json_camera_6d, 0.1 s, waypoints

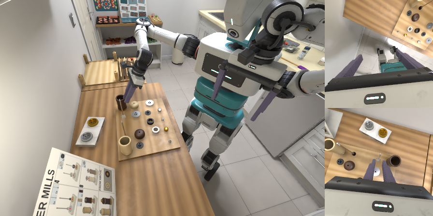R -199 -52 825, -45 73 52, -35 -68 65, 26. L 237 -9 496, -4 70 71, -73 -51 46, 128. Base. Camera 719, 4 -70 -71
{"right": {"position": [-0.199, -0.052, 0.825], "rotation": [-0.823, -0.109, -0.558, -0.348, -0.680, 0.646], "gripper": 0.026}, "left": {"position": [0.237, -0.009, 0.496], "rotation": [-0.687, 0.499, -0.528, -0.725, -0.511, 0.462], "gripper": 0.128}, "base": [0.000, 0.000, 0.000]}

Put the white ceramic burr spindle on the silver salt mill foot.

{"right": {"position": [-0.211, -0.043, 0.829], "rotation": [-0.823, -0.108, -0.557, -0.348, -0.680, 0.646], "gripper": 0.026}, "left": {"position": [0.237, -0.009, 0.496], "rotation": [-0.687, 0.499, -0.528, -0.725, -0.511, 0.462], "gripper": 0.128}, "base": [0.000, 0.000, 0.000]}
